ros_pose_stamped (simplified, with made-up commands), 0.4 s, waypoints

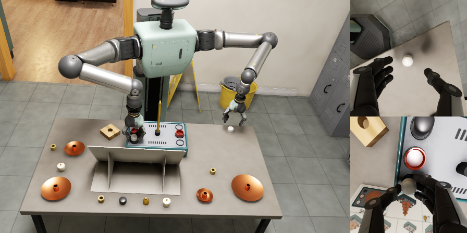R 355 -254 108, 0 0 -100, 8 100 0, 29, tips 0 -23 145, 23 19 146, 0 23 147, -23 19 146. L 369 340 81, 0 0 -100, 76 65 0, 68, tips 0 44 146, 23 -42 147, 0 -42 147, -23 -42 147. Base. Camera 1466 -585 1245, -68 34 -65, 37 92 9
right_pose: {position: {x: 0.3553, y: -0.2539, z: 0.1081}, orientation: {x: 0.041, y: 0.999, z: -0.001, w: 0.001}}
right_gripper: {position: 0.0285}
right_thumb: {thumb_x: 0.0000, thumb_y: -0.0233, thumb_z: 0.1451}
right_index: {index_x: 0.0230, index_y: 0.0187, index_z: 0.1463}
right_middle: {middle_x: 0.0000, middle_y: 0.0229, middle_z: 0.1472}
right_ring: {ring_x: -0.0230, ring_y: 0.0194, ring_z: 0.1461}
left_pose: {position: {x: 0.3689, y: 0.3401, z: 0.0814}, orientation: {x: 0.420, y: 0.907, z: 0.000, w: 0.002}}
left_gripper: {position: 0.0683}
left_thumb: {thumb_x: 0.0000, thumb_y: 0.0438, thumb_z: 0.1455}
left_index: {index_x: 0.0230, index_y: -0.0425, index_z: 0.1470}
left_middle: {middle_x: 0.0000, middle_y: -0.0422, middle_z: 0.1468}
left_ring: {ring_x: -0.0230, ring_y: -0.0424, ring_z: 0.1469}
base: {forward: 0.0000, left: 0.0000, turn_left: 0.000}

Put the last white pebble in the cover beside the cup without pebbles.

right_pose: {position: {x: 0.3559, y: -0.2516, z: 0.1056}, orientation: {x: 0.041, y: 0.999, z: -0.001, w: 0.001}}
right_gripper: {position: 0.0128}
right_thumb: {thumb_x: 0.0000, thumb_y: -0.0150, thumb_z: 0.1431}
right_index: {index_x: 0.0230, index_y: 0.0157, index_z: 0.1453}
right_middle: {middle_x: 0.0000, middle_y: 0.0149, middle_z: 0.1453}
right_ring: {ring_x: -0.0230, ring_y: 0.0174, ring_z: 0.1451}
left_pose: {position: {x: 0.3692, y: 0.3383, z: 0.0630}, orientation: {x: 0.420, y: 0.907, z: 0.000, w: 0.002}}
left_gripper: {position: 0.0578}
left_thumb: {thumb_x: 0.0000, thumb_y: 0.0378, thumb_z: 0.1455}
left_index: {index_x: 0.0230, index_y: -0.0355, index_z: 0.1470}
left_middle: {middle_x: 0.0000, middle_y: -0.0352, middle_z: 0.1468}
left_ring: {ring_x: -0.0230, ring_y: -0.0354, ring_z: 0.1469}
base: {forward: -0.0001, left: 0.0001, turn_left: 0.000}
